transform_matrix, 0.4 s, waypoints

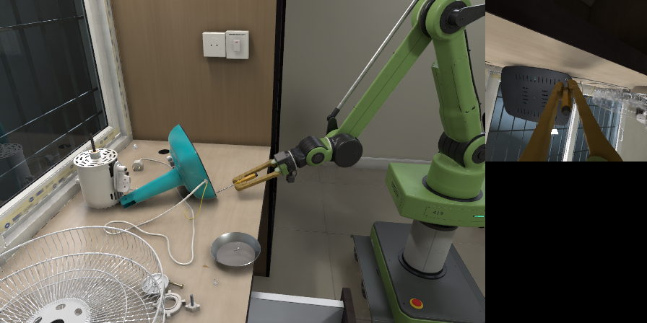R 335 -781 45, 29 -88 -36, 83 43 -37, 8. Camera 1252 -644 606, -88 -12 -46, -13 99 0
matrix: -0.480 0.826 0.295 0.335 0.190 0.426 -0.884 -0.781 -0.857 -0.368 -0.362 0.045; gripper: 0.008

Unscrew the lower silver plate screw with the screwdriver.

matrix: -0.922 0.253 0.293 0.335 -0.163 0.433 -0.887 -0.785 -0.351 -0.865 -0.358 0.046; gripper: 0.000
